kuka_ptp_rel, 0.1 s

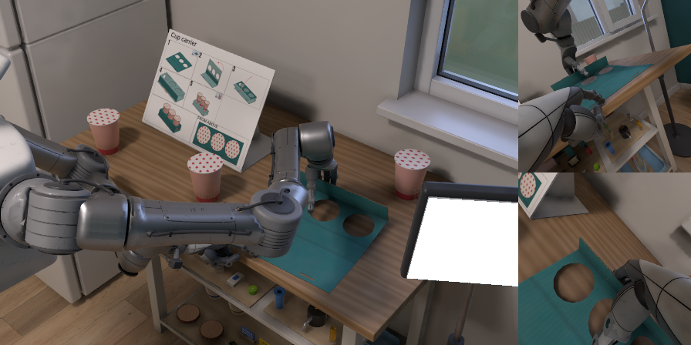R joints 63 42 -62 75 66 -64 21, 772 -218 42, -21 -11 -97, 89 40 -23, 104, tips 9 -10 133, 23 116 133, 6 113 135, -12 113 131. L joints 48 6 -91 101 -9 -86 103, 475 -207 -20, 24 -24 -94, -95 16 -28, 0, tips 27 -85 102, 33 -126 127, 5 -43 70, -11 -41 63. Torso joints 691. Base. Camera -255 -1077 1108, 56 58 -59, 72 -70 0

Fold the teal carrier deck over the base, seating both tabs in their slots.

R: PTP_REL {A1 -0.35, A2 0.77, A3 0.33, A4 1.51, A5 -0.69, A6 0.71, A7 0.34}
L: PTP_REL {A1 0.51, A2 0.09, A3 -0.45, A4 0.05, A5 0.34, A6 -0.04, A7 0.63}
L: SET_index({index_x 0.6, index_y 1.3, index_z 0.8})
